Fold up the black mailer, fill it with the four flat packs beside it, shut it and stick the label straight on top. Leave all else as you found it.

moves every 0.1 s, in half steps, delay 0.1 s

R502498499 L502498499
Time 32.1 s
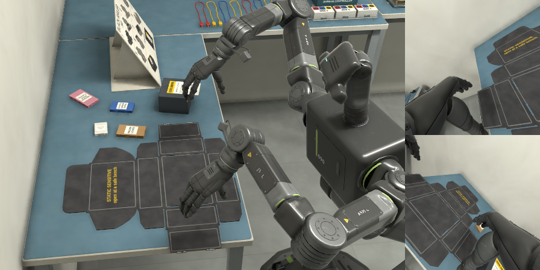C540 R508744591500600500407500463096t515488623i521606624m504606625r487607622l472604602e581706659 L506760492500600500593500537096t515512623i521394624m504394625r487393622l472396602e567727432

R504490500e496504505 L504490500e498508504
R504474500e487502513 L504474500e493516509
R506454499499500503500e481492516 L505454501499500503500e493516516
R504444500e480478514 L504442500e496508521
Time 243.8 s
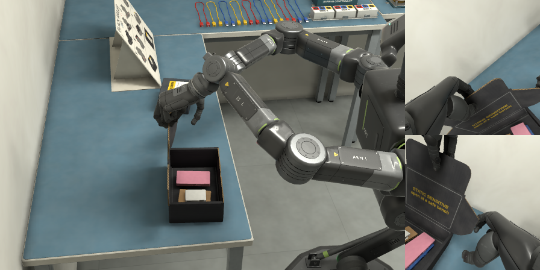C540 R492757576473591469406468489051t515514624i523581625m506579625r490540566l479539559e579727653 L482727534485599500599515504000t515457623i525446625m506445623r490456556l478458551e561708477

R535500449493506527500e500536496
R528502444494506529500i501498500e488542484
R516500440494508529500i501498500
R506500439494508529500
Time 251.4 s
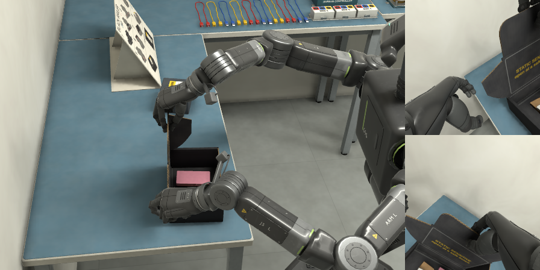C540 R481727530485599500401485497000t515539625i524553626m506554625r490540564l479539560e558703593 L485754477482594528598520492050t515486624i524421625m507421625r490460566l479461560e584735425

R503518501t505536481i494480491m498486492r500501497l501501498
R501520502t505535481r500501497l501501498
R499520503l500500498
Rm500487493r500501497l500500498
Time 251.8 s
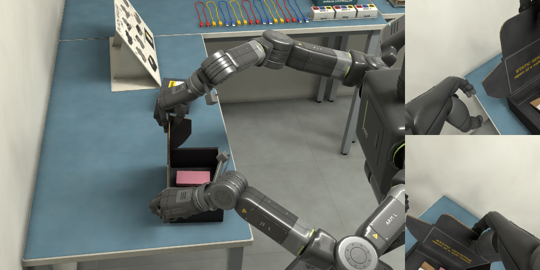C540 R481727530485599500401485497000t514540624i523551626m505552624r490542560l479540556e558704593 L486754477482594528598520492050t515486624i524421625m507421625r490460566l479461560e584735425

hold
Rr500501497l500501498
Rm499486492l500501498
hold
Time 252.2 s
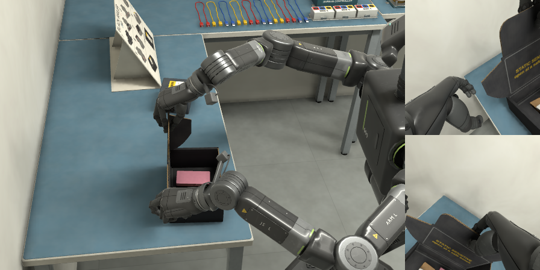C540 R481727530485599499401485497000t515540624i524551626m506552624r490543557l479541553e558704593 L485754477482594528598520492050t515486624i524421625m507421625r490460566l479461560e584735425

L498498504
hold
hold
L499498503
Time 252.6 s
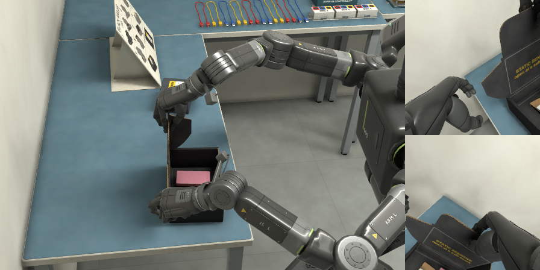C540 R481727530485599499401485497000t514540624i524551626m505552624r490543556l478541552e558704593 L485754477482594528598520492050t515486624i524421625m507421625r490460566l479461560e583735425

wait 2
R501520502 L507508543
R501522502 L515516577
L531516572501500506500
L544506535501496513500
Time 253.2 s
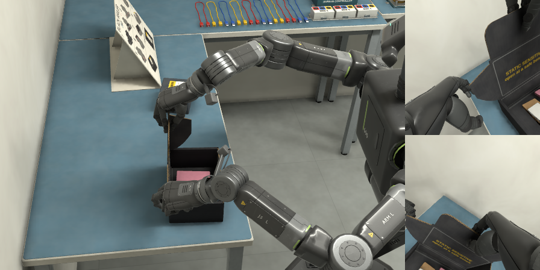C540 R481727530485599499401485497000t514540624i524551626m505552624r490543556l478541552e558704593 L486756484483594528598520492050t515486624i524421625m507421625r490460566l479461560e582736427

L554502517502494520500
L555502523504494523500e539516468
L549502536504494526500i499501500
L540502544505494527500
